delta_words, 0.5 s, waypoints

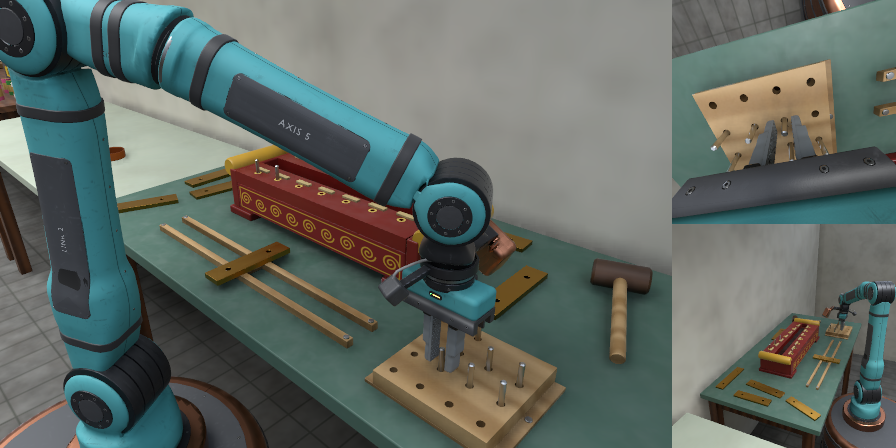R 126 466 555, 0 100 0, -69 0 72, 22. Camera 1280, -1 43 90, 100 3 0

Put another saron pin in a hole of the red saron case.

R up 5 tipaway 0 close 22
